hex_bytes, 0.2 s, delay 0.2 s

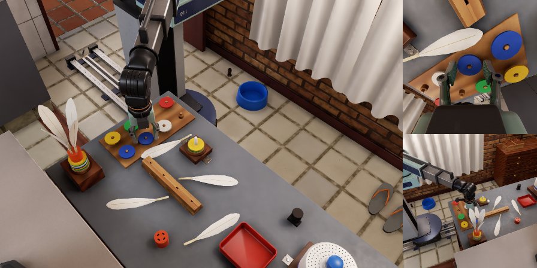R -171 881 698, 0 100 0, -97 0 -24, 53. Base. Camera 915, 0 78 63, 100 -1 0

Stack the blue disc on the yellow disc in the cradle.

8077E87808008008008BA800800800
